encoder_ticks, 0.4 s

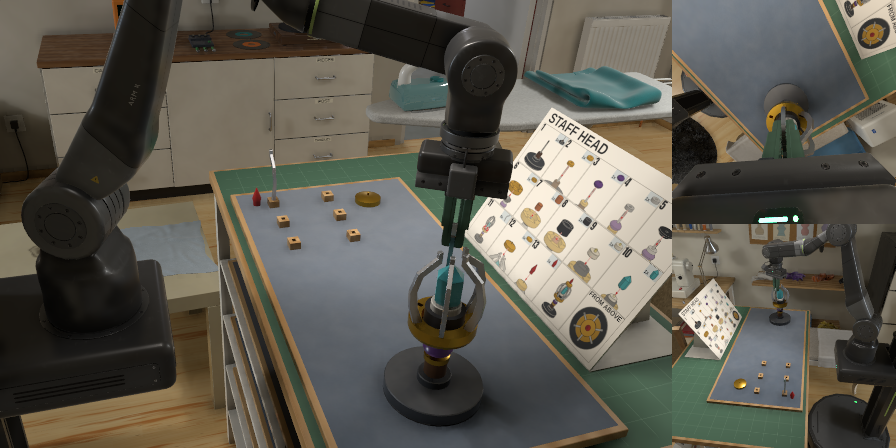R joints 22 33 69 0 78 -82, 531 -263 1108, 0 0 -100, 86 -51 0, 5. Torso joints 490. Base. Camera 146 -908 1539, 28 82 -50, 95 -30 4
2301,2424,2836,2049,2931,1118,5,490,0,0,2048

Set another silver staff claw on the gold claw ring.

2305,2432,2833,2047,2928,1096,0,490,0,0,2048
